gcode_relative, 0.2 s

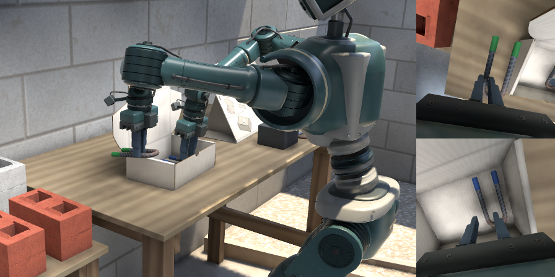R 476 -36 830, 14 0 -99, -2 -100 0, 33. L 458 226 914, 2 0 -100, 6 -100 0, 11. Base. Camera -424 1324 1398, 50 -82 -30, -85 -53 4

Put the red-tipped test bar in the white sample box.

T1 G91 G1 X-3.0 Y-2.7 Z39.7 A0.4 B0.2 C-5.4 S36.2
T2 G91 G1 X2.4 Y-37.3 Z-2.6 A0.2 B-1.0 C0.1 S0.1
